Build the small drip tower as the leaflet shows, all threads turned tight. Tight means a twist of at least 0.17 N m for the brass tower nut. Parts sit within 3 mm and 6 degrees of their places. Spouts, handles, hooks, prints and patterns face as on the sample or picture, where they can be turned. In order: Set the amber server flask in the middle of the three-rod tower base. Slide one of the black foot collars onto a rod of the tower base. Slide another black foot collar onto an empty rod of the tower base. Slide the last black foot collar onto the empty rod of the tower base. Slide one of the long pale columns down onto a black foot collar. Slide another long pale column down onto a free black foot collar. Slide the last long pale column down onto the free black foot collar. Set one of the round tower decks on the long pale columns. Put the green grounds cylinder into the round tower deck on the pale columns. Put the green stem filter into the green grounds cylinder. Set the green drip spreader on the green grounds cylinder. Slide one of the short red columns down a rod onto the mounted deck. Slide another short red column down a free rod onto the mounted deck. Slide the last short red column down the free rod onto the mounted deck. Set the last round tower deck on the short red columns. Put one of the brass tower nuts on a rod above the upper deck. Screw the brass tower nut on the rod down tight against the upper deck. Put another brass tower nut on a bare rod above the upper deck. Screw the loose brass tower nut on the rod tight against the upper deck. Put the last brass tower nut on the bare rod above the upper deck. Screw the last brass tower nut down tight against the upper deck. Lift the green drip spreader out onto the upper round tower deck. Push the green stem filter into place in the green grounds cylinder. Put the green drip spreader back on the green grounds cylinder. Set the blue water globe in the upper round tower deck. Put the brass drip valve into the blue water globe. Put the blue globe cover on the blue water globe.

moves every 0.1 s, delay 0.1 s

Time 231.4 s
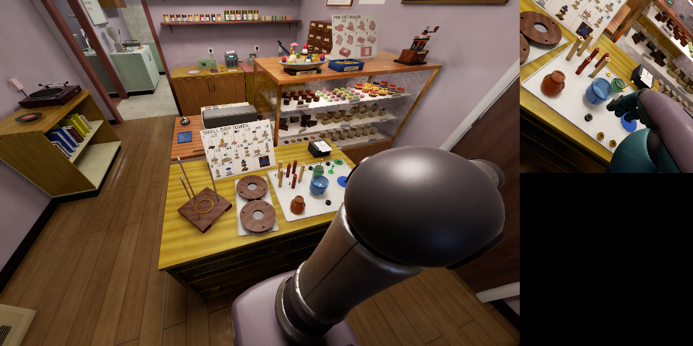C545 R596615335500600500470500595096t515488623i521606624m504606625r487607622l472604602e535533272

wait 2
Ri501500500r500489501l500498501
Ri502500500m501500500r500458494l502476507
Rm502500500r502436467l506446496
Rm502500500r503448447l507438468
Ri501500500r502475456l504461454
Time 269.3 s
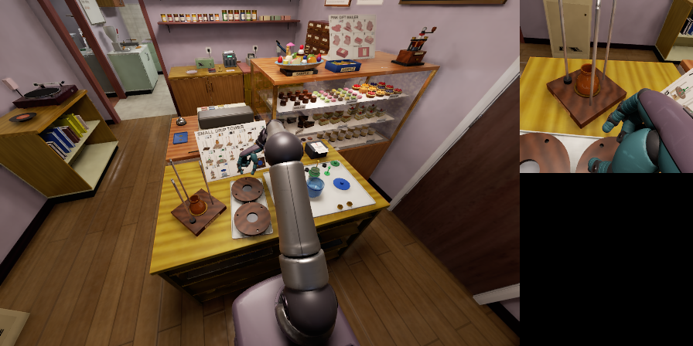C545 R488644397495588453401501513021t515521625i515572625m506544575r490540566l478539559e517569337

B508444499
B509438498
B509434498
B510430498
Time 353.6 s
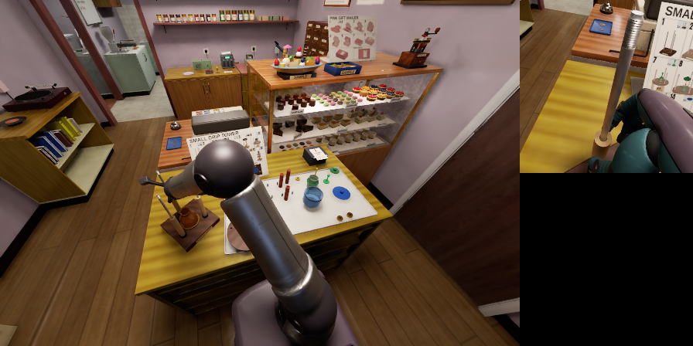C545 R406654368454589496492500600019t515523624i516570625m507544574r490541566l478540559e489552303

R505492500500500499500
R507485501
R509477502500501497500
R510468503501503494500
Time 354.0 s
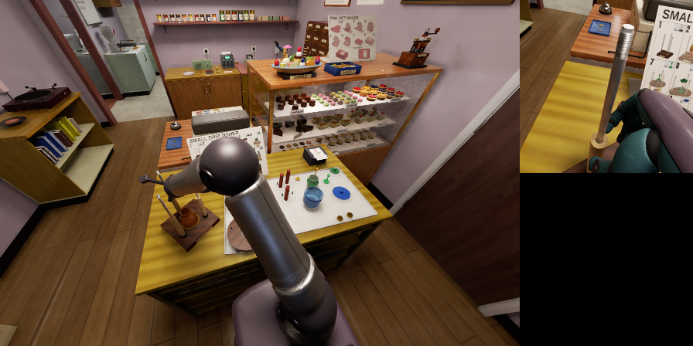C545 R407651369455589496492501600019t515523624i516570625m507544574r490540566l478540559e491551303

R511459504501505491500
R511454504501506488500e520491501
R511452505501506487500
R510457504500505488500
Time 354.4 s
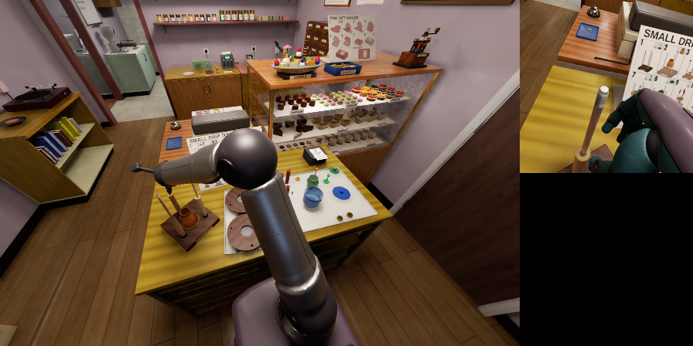C545 R410638370464593500498500600019t515523624i516570625m507544574r490540566l478540559e498547304

R509464503500505490500
R507475501500503493500
R505486500500502496500
hold
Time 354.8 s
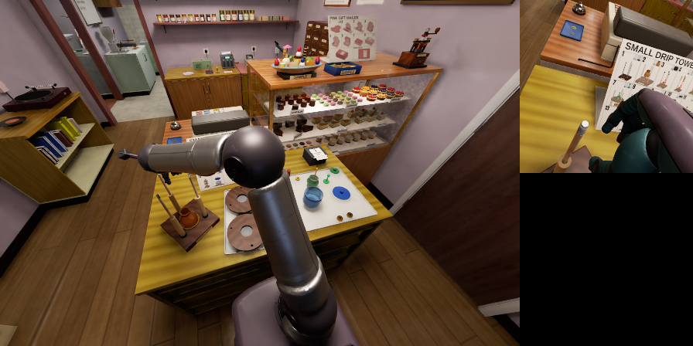C545 R413627372475597501503500600019t515523624i516570625m507544574r490540566l478540559e501546303

hold
R501499499
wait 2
Rt500497501i500505502m499500505
Rt500486502i501516502m499504521
Rt500474501i505527501m498526543
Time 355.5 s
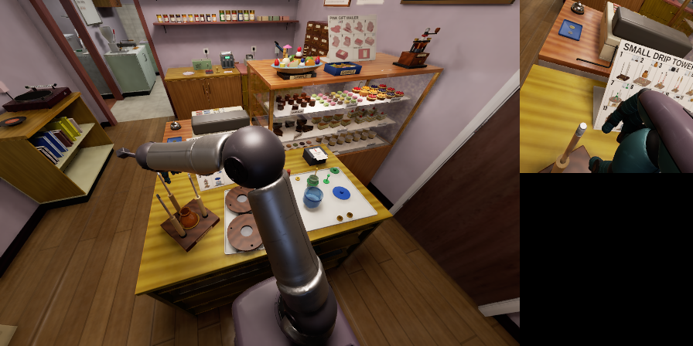C545 R414626372476597501503500600020t515522624i516572626m506543575r490540566l478540559e501546303

Rt500470498i506528498m498549545
Rt500477497i506520497m499557529
Ri504509497m502537508
Rm502520500
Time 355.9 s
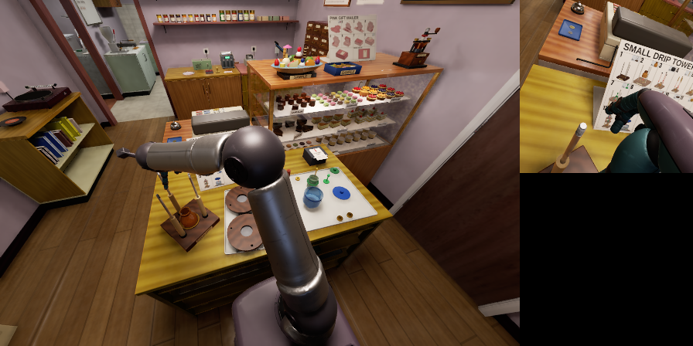C545 R414626372476597501503500600087t515492624i521603625m504587625r490540566l478540559e501546303

hold
hold
hold
hold
hold
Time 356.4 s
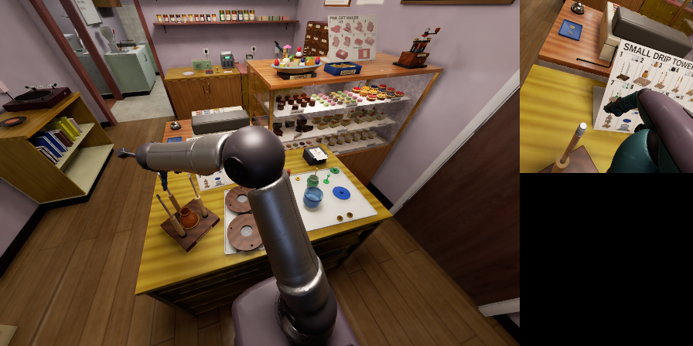C545 R414626372476597501503500600096t515488623i523602626m506606625r490540566l478540559e501546303

R506491499500501498500t500511502i501491500m500488500
R513482498500502496500
R523470495500504494500m500488500
R532463492500505492500t500505500i500499499
R542463488500506491500t500504500i500499500
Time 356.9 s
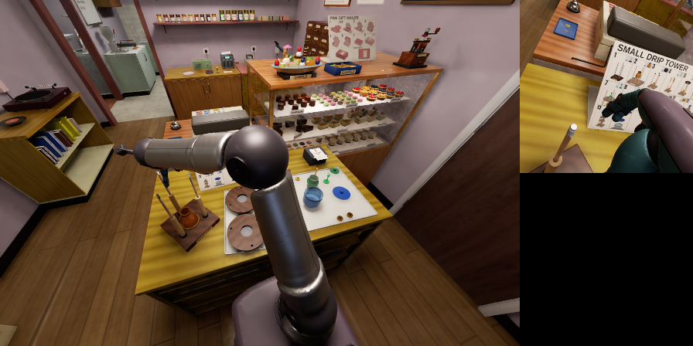C545 R417622371480598502505500600081t515498625i524592626m506595625r490540566l478540559e503544301

R550467483500507491500t500501500i500501500
R556478478500507492500t500504501i500497500m500496500r500500499
R559489474500508494500t500501500i500501500m501500500r499500500
R560503471499508495500t500507500i500498500m500497500r500500499
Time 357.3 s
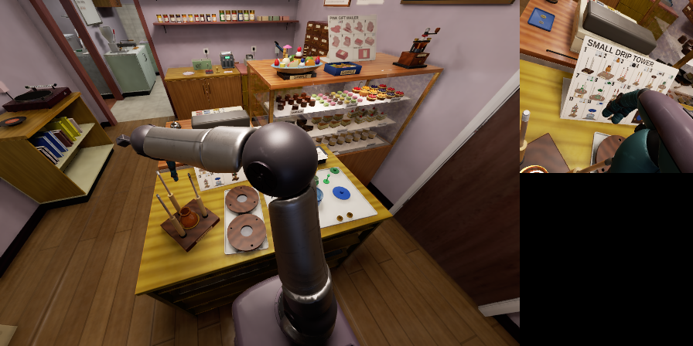C545 R432611366489599503513498599076t515501625i524592626m506592625r490540566l478540559e511538292

R558514469499509496500t501513500i499495501m500495500r500500497l500500498
R555525468499510497500t501517499i499491500m500491499l501500497
R551532469500511498500t500495500i500501500m500503500r500500501l500499501
R547539470500513498500r500500502l500500502
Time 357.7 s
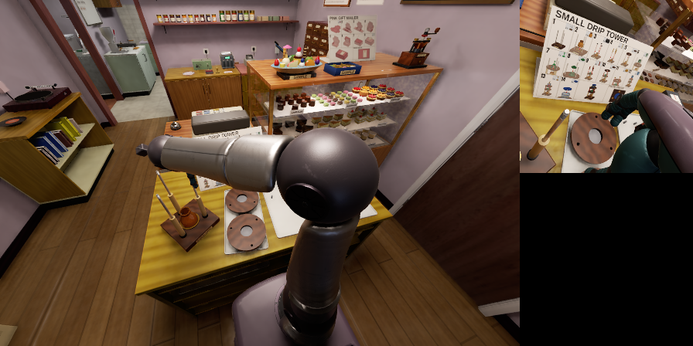C545 R452614357494600503523498597058t516513625i523587626m506586625r490540563l478540558e521534280

R542545471500514498500t499487500l500500502
R537551473500516499500m500502500r500500501
R532555475500518499500
R526557478500520499500
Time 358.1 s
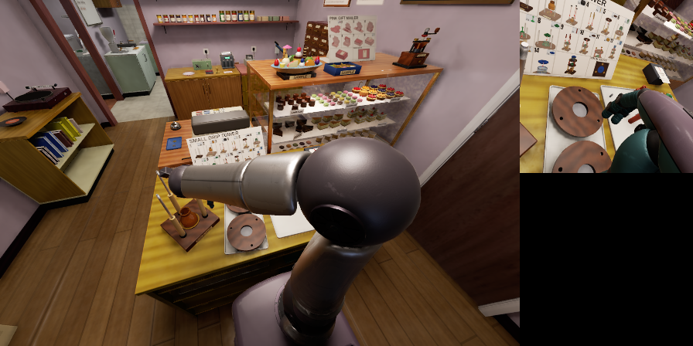C545 R467631346497600505540497591074t515502625i524591626m506592625r490540566l479539559e523534277

R520558481500522499500
R514557485500523499500
R510555488500524498500e459517541
R506552492499524498500
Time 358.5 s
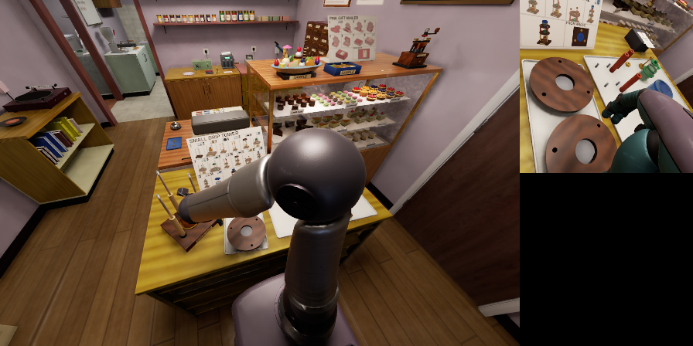C545 R474651340499600505562497578074t515502625i524591626m506592625r490540566l479539559e512537287

R502549494499523498500
R501544496499522499500
R500538498499521499500
R501530499499518499500
